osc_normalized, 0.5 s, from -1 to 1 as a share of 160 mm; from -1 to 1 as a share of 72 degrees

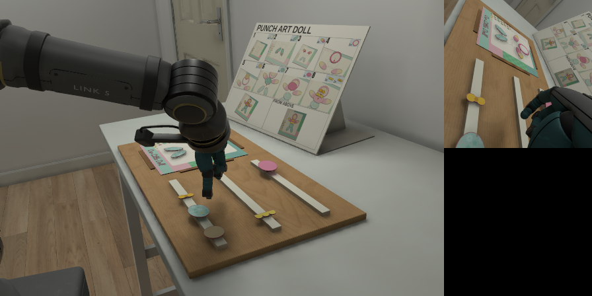R 428 76 835, 1 1 -100, 42 91 1, 36, tips 12 6 95, 13 73 95, 5 37 62. Camera 334 -497 1129, 18 91 -36, 97 -22 -7

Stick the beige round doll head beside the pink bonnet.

[-0.091, -0.400, -0.071, -0.003, -0.002, -0.100, 0.09, 0.000, 0.000, 0.000, 0.000, 0.000, 0.000, 0.000, 0.000, 0.000]
